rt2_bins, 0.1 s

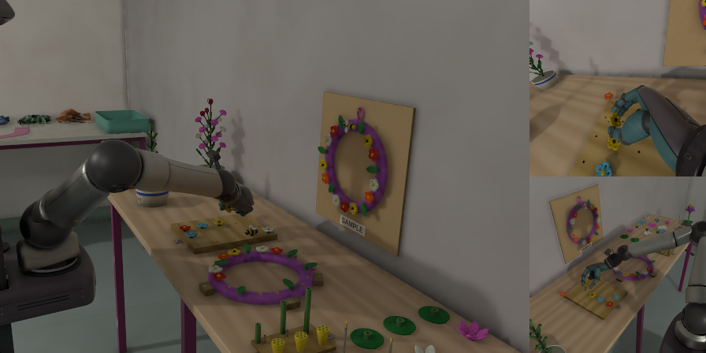R 564 33 79, 0 75 -66, 100 0 0, 26, tips 14 26 125, 24 65 126, 6 68 126, -10 42 59, -21 41 54. Base. Camera -92 -1206 557, 51 82 -26, 85 -52 3

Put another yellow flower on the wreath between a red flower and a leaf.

0 120 112 132 119 127 131 226 128 128 128 128 128 128 128 128 128 128 128 128 128 128 128 128 128 128
